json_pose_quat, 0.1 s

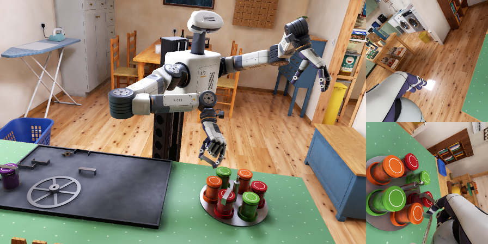R 458 -398 142, -5 -41 -91, 99 -12 0, 40, tips 16 10 125, 16 84 125, 6 45 63, -10 42 56, -22 41 51. L 629 -20 415, 0 0 -100, -100 0 0, 96, tips 15 12 123, 21 -106 124, 4 -106 125, -13 -107 122, -28 -104 102. Base. Camera 920 -1146 684, -57 71 -42, 75 65 9
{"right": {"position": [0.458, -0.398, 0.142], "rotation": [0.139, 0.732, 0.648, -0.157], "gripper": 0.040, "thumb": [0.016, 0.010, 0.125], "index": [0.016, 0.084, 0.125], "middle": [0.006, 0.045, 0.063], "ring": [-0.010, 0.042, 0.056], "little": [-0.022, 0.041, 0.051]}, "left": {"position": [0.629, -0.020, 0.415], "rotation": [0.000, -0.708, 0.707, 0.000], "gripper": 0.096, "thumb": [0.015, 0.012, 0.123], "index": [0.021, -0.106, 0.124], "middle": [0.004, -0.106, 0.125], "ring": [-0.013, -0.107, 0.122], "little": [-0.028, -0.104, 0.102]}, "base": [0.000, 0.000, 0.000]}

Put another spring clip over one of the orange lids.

{"right": {"position": [0.497, -0.356, 0.158], "rotation": [0.199, 0.690, 0.663, -0.212], "gripper": 0.024, "thumb": [0.017, 0.040, 0.119], "index": [0.018, 0.053, 0.119], "ring": [-0.010, 0.042, 0.057], "little": [-0.021, 0.041, 0.051]}, "left": {"position": [0.629, -0.019, 0.414]}}
